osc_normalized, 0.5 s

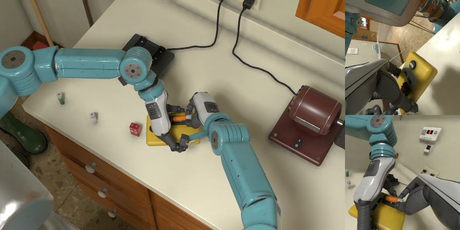R 534 -119 165, -7 42 -90, 84 51 17, 2, tips 16 33 124, 16 57 126, 7 45 62. L 506 -110 128, 41 -42 -81, 84 53 14, 83, tips 14 4 125, 22 -98 127, 4 -91 126. Camera 38 -444 1308, 37 28 -89, 55 -83 -3

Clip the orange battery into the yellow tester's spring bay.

[0.011, -0.009, -0.038, 0.131, 0.090, 0.025, 1.00, 0.000, 0.000, 0.000, 0.000, 0.000, 0.000, 0.000, 0.000, 0.000, 0.000, 0.000, 0.000, 0.000, 0.000, 0.000, -0.41, 0.009, -0.001, 0.000, -0.007, -0.007, 0.000, 0.000, 0.000, 0.000]
